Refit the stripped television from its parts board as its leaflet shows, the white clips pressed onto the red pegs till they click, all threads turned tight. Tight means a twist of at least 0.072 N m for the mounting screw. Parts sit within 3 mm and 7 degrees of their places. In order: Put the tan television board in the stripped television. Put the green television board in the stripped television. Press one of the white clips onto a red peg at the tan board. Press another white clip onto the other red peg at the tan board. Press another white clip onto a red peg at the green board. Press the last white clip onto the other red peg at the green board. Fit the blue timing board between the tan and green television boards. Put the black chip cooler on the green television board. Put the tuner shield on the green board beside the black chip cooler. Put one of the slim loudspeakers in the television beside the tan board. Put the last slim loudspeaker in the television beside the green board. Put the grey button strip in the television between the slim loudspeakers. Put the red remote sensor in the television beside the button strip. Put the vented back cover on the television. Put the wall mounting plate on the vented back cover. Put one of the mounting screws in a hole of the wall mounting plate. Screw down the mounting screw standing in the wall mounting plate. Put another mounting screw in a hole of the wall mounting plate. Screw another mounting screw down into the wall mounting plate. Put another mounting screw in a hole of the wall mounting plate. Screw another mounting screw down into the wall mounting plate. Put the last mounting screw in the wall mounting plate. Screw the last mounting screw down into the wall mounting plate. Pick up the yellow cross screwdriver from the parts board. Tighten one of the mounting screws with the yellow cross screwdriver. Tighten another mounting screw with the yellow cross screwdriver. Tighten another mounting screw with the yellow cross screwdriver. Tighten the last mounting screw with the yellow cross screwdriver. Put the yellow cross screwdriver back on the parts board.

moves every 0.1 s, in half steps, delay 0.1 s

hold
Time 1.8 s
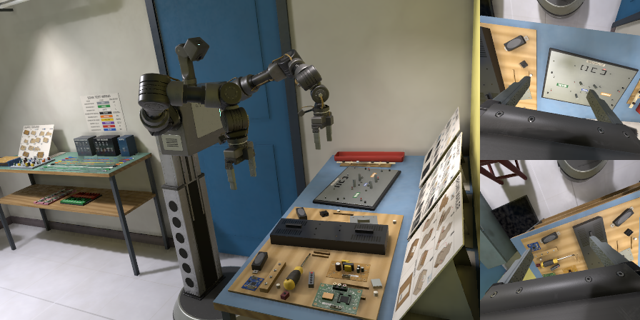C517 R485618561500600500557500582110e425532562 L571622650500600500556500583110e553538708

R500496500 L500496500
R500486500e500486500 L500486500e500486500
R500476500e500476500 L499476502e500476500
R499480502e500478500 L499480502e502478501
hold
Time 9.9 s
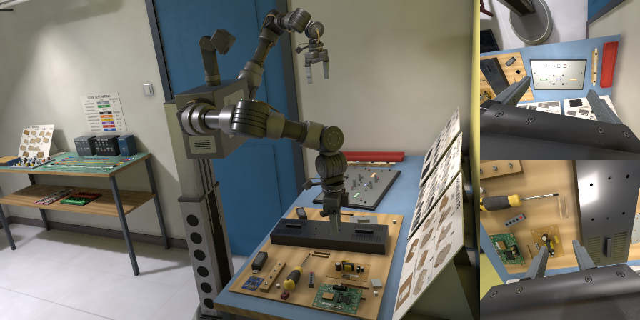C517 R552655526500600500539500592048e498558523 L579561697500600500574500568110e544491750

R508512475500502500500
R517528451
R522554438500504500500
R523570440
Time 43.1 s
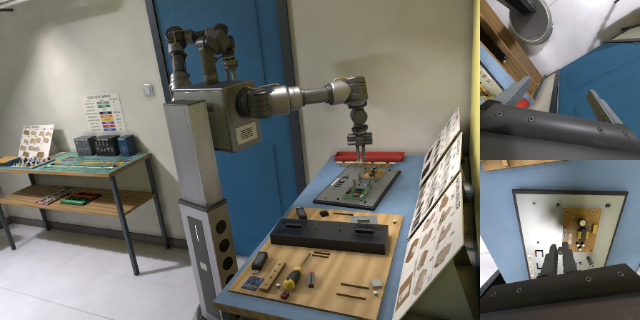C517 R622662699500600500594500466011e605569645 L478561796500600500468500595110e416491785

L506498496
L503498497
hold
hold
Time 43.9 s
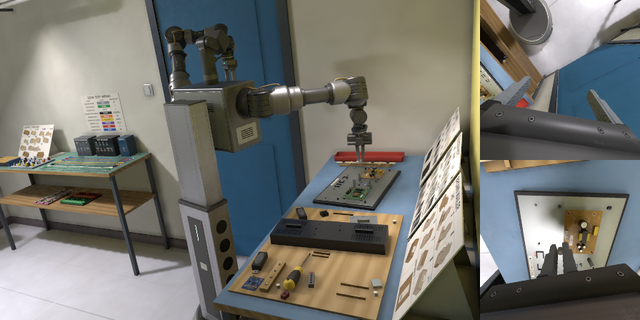C517 R622663699500600500594500466011e605569646 L478560796500600500468500595110e415491785

hold
R506500507500502500500
R528500527500506500500
R550508545500512500500
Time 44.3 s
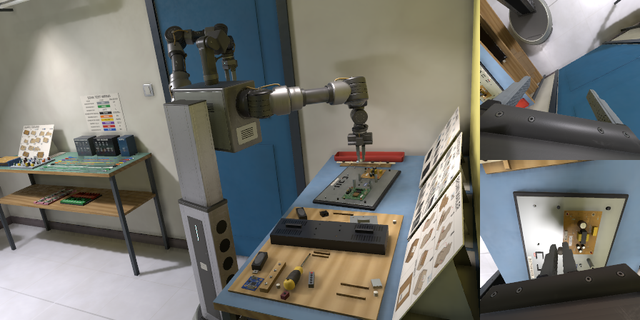C517 R623663700500600500594500465011e605569647 L478561796500600500468500595110e415491785

R558534553500514500500
R552558546500512500500
R530558526499506497500
R511540509
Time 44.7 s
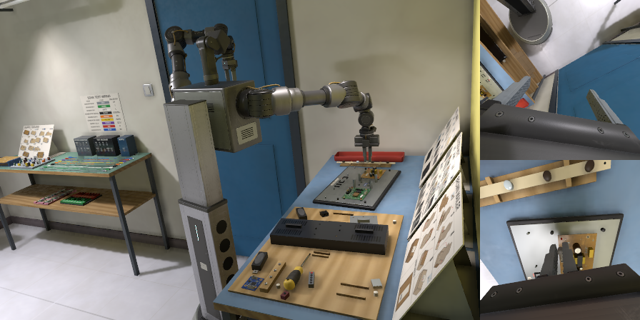C517 R633669708499600500591501458011e601574663 L478561796500600500468500595110e415491785

R502520501
R499508497
hold
R500502500
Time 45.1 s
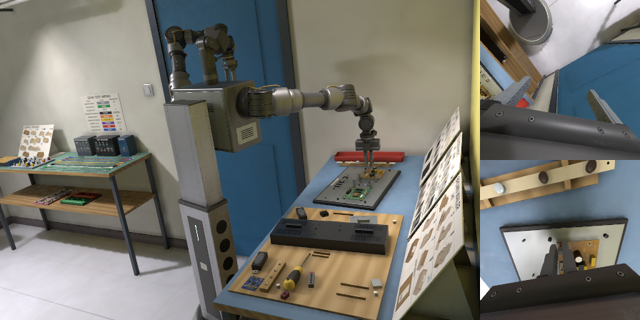C517 R634674709500600500590500457011e599579667 L478560796500600500468500595110e415491785

hold
hold
hold
hold
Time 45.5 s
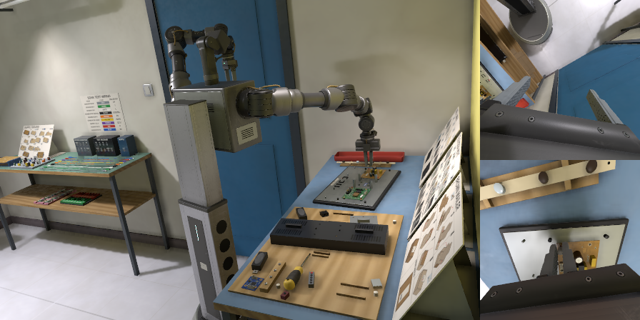C517 R634675710500600500590500457011e599579667 L478561796500600500468500595110e415491785

R500502500
R501508503
R501512503
R499512502
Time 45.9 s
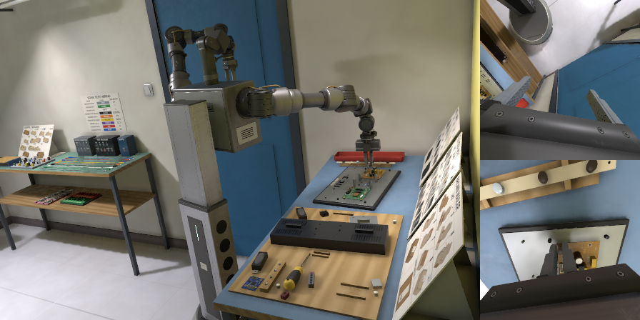C517 R635676710500600500590500457011e599579667 L478561796500600500468500595110e415491785

R500512500
R501512498
R501518498
R501522498
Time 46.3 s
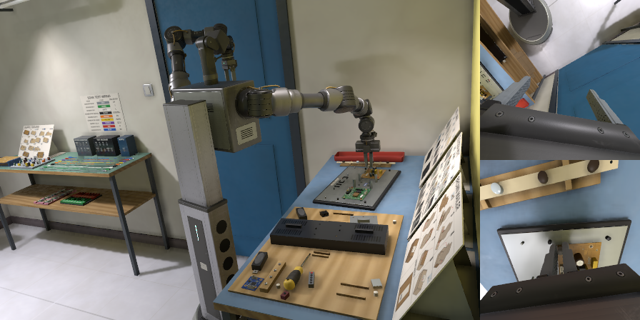C517 R635676710501600500590499457011e599580668 L478560796500600500468500595110e415491785

R501526498
R499530497
R498526495
hold
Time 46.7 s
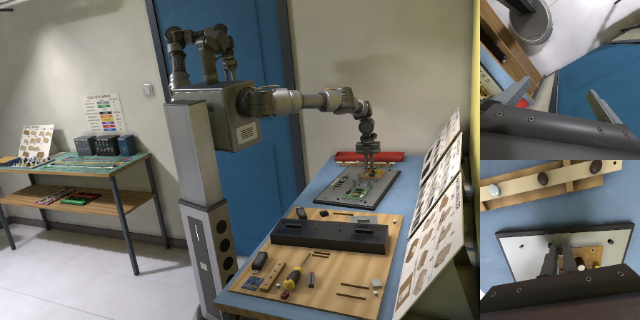C517 R635679711501600500590499457011e598582669 L478561796500600500468500595110e415491785

R501500498500500500500
hold
hold
hold
